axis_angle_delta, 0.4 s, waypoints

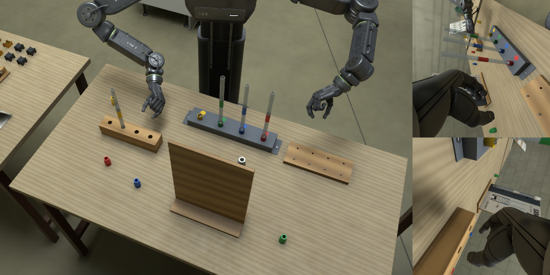R 434 -249 98, 71 -50 -49, 57 82 -1, 24, tips 12 14 105, 13 65 105, 5 36 62, -8 34 55, -18 32 50. L 494 372 233, 54 -2 -84, 4 100 0, 28, tips 13 -19 105, 20 -60 105, 5 -60 106, -8 -34 56, -18 -33 50. Base. Camera 1362 63 1287, -57 -5 -82, -9 100 0

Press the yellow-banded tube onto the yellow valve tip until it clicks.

right position: 3.3 -8.2 -0.4; rotation: 0.01 0.01 -1.00 12.5; gripper: 2.4; thumb: 0.0 0.0 0.0; index: 0.0 0.0 0.0; middle: 0.0 0.0 0.0; ring: 0.0 0.0 0.0; little: 0.0 0.0 0.0
left position: 0.0 0.0 0.0; gripper: 2.8; thumb: 0.0 0.0 0.0; index: 0.0 0.0 0.0; ring: 0.0 0.0 0.0; little: 0.0 0.1 -0.1
base: 0.0 0.0 0.0
